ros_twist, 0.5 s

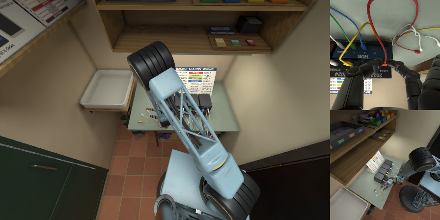R 546 377 112, 64 20 -74, -29 96 2, 10, tips 0 -17 175, 30 126 155, 0 16 177, -30 126 155. Base. Camera 8 224 1000, 53 16 -83, 28 -96 0

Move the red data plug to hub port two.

twist: {linear: {x: 0.011, y: -0.031, z: -0.050}, angular: {x: -0.02, y: 0.01, z: 0.07}}
gripper: {position: 0.000}
thumb: {thumb_x: 0.000, thumb_y: 0.000, thumb_z: 0.000}
index: {index_x: 0.000, index_y: 0.000, index_z: 0.000}
middle: {middle_x: 0.000, middle_y: 0.000, middle_z: 0.000}
ring: {ring_x: 0.000, ring_y: 0.000, ring_z: 0.000}
cmd_vel: {linear: {x: 0.000, y: 0.000}, angular: {z: 0.000}}
